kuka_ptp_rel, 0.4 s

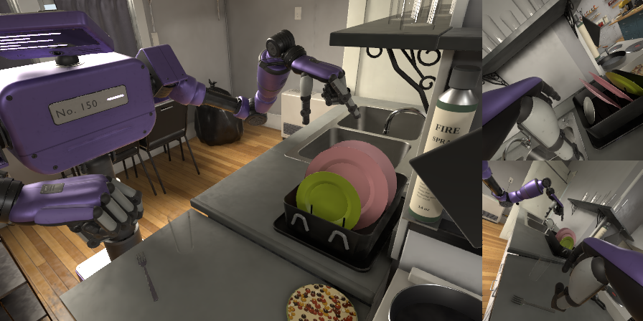R joints 85 72 -76 137 -93 36 -171, 565 -183 158, 14 36 -92, 49 78 38, 19, tips 29 50 196, 29 115 198, 11 76 130, -17 70 115, -38 68 104. L joints 41 51 4 121 50 -93 22, 750 571 254, 31 -2 -95, -95 0 -31, 122, tips 26 19 216, 26 -182 217, 11 -76 130, -17 -71 115, -37 -68 104. Torso joints 401. Camera 1188 -405 659, -59 65 -48, 76 65 -6

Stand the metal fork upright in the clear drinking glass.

R: PTP_REL {A1 1.50, A2 -0.26, A3 -2.26, A4 0.80, A5 -1.48, A6 0.26, A7 -0.24}
R: GRIP(19.4)
L: GRIP(121.7)
